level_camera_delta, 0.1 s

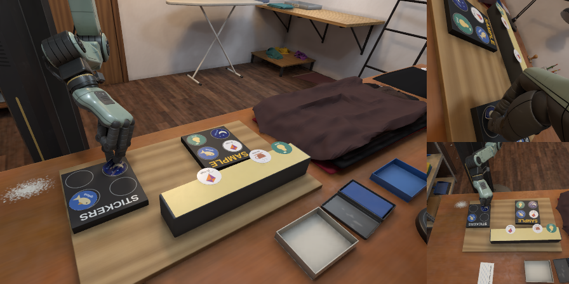R -223 399 486, -8 94 -32, 94 -3 -34, 0, tips 21 49 149, 22 64 150, 8 54 77, -14 51 69. Base. Camera 457, 3 58 82, 100 -6 0

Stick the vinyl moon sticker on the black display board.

R500505500501500504500t501505498i501496499m500500500r500500500 B500500500
